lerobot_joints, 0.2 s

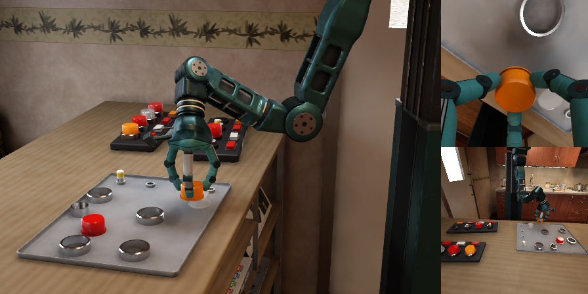R joints -8 13 109 41 -107 119, 437 118 920, 1 0 -100, -7 -100 0, 42, tips 0 -27 152, 25 14 152, -28 16 152. Torso joints 730. Base. Camera 390 1317 1405, -1 -95 -31, -100 2 -1
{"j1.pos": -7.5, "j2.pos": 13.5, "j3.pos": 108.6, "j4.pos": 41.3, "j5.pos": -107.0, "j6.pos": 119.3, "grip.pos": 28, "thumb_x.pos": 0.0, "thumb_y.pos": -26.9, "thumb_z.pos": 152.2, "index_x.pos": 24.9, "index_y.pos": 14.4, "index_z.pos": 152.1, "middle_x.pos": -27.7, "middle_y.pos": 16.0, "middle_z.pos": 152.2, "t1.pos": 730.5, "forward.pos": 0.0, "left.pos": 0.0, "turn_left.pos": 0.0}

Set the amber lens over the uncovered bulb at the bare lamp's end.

{"j1.pos": -1.7, "j2.pos": 12.3, "j3.pos": 113.6, "j4.pos": 41.1, "j5.pos": -108.8, "j6.pos": 124.2, "grip.pos": 18, "thumb_x.pos": 0.0, "thumb_y.pos": -16.0, "thumb_z.pos": 148.2, "index_x.pos": 10.7, "index_y.pos": 6.3, "index_z.pos": 146.3, "middle_x.pos": -14.2, "middle_y.pos": 8.3, "middle_z.pos": 147.0, "t1.pos": 730.4, "forward.pos": -0.1, "left.pos": 0.0, "turn_left.pos": 0.0}
